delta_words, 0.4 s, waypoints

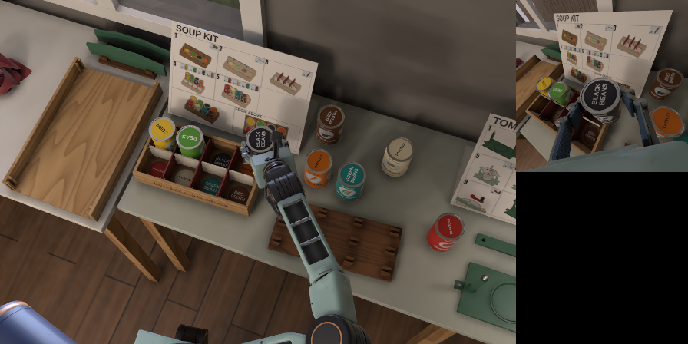R -67 1360 666, -22 65 73, 96 -1 29, 74. Camera 1575, -5 92 40, 100 6 0

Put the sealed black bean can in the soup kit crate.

R left 120 down 36 away 31 ccw 8 close 10
